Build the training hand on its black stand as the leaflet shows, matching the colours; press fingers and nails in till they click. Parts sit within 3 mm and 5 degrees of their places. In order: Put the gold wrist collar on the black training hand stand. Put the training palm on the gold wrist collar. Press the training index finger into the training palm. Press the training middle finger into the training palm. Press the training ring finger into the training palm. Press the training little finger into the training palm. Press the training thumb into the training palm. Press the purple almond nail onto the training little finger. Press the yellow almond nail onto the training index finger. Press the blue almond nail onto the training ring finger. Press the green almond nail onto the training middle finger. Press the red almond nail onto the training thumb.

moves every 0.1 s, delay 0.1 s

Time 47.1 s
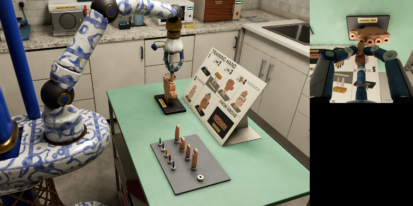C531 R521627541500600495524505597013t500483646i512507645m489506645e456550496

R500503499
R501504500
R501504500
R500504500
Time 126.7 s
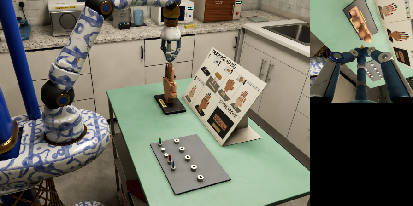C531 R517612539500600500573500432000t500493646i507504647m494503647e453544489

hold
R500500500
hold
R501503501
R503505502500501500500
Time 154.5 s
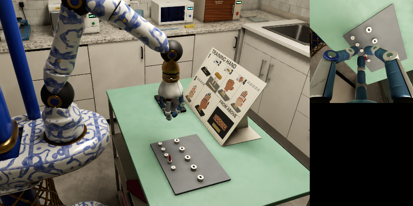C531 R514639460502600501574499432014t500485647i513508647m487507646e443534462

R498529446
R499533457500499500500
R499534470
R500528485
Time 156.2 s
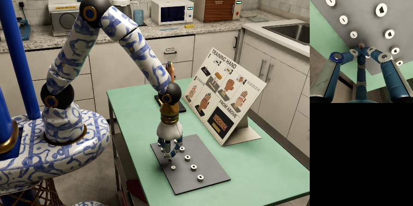C531 R513663437503600500574498433001t500492647i508504648m492505647e457541453

Rt500509496i489494494m508495495
Rt500508496i490494494
hold
R500499500
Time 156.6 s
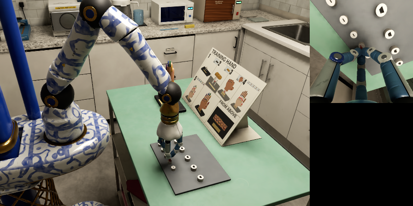C531 R513663437503600500574498433000t500493647i506504647m493504646e457541453

R500495500
R500489501
R501481503
R501475508
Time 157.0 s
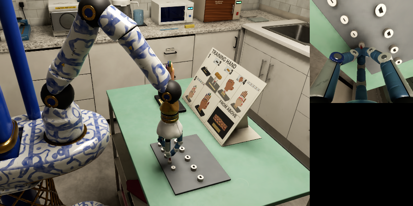C531 R513660437503600500574498433000t500493647i506504647m493504646e454539454

R501471521
R502469535
R503471547500500501500
R503473554
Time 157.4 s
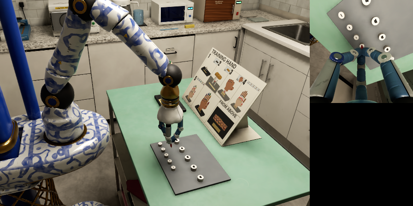C531 R514649445504600500574497433000t500493647i506504647m493504646e448536458

R503477558500501501500i491493494m508497496
R503479559
R504480560501501501500
R504481559501501501500
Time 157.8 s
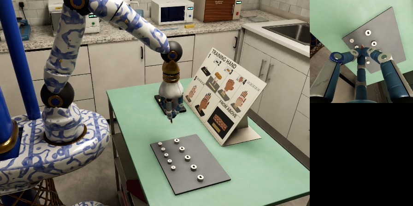C531 R515638472503600499573498432000t500493647i506504647m493504646e443535466

R504481559501501501500
R504480559500501501500
R503480559500501501500
R503481559501501501500
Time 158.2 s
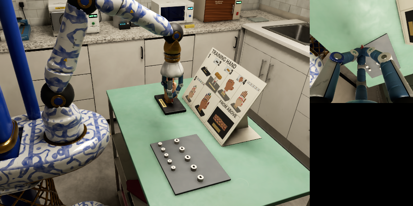C531 R517630494501600499572499431000t500493647i506504647m493504646e445536471

R503483556
R503485553
R503488546
R502493536
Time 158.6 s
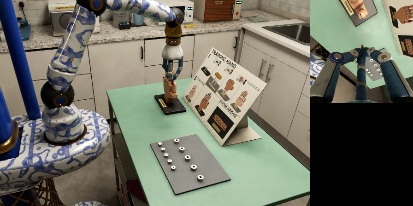C531 R518623518500600499572500430000t500493647i506504647m493504646e450539479

R502500525
R501506515e508506505
R500511507
R500512501
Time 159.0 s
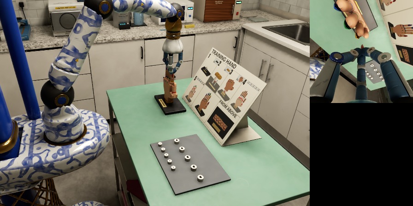C531 R519623530500600500572500430000t500493647i506504647m493504646e454543485

R500509499
hold
hold
hold
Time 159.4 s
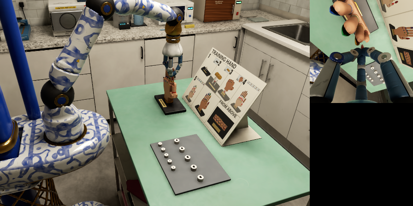C531 R519626530500600500572500430000t500493647i506504647m493504646e454544485

R501505502
R502510504500499500500
R503510504
R504508503
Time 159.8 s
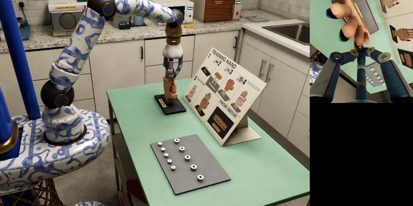C531 R520629531500600500572500431000t500493647i506504647m493504646e456545486

R503506501
R503506501
R502505500t500506497i491492493m508497496
R501504500
